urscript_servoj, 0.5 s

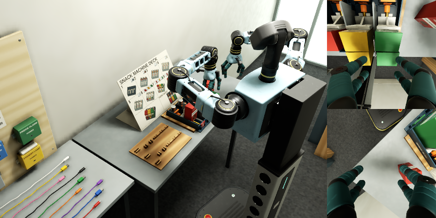R joints 117 70 -115 117 98 -86 -15, 416 -292 971, -1 0 -100, 50 87 -1, 76, tips 18 -46 131, 19 46 131, -19 45 131, -19 -46 131. L joints 94 3 -92 83 -75 88 2, 385 -85 963, -19 -4 -98, 21 -98 0, 59, tips 19 37 131, 19 -38 131, -19 -37 131, -19 37 131. Torso joints 681. Base. Camera -464 1039 1948, 58 -52 -63, -67 -75 1
servoj([2.0367, 1.2177, -2.0118, 2.0459, 1.7129, -1.5097, -0.2583]) # right
rq_move(82) # right
set_thumb([0.018, -0.046, 0.131]) # right
set_index([0.019, 0.046, 0.131]) # right
set_middle([-0.019, 0.045, 0.131]) # right
set_ring([-0.019, -0.046, 0.131]) # right
servoj([1.6378, 0.0544, -1.6066, 1.4568, -1.3077, 1.5320, 0.0375]) # left
rq_move(121) # left
set_thumb([0.019, 0.037, 0.131]) # left
set_index([0.019, -0.038, 0.131]) # left
set_middle([-0.019, -0.037, 0.131]) # left
set_ring([-0.019, 0.037, 0.131]) # left
set_torso([0.681])
set_base([0.000, 0.000, 0.0000])

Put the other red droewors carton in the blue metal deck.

servoj([1.8924, 0.8108, -1.9885, 1.6624, 1.7721, -1.3695, -0.4800]) # right
rq_move(81) # right
set_middle([-0.019, 0.046, 0.131]) # right
servoj([1.7253, 0.5164, -1.6057, 1.9157, -1.3055, 1.5416, 0.2004]) # left
rq_move(120) # left
set_middle([-0.019, -0.038, 0.131]) # left
set_ring([-0.019, 0.038, 0.131]) # left
set_base([0.000, 0.000, 0.0002])
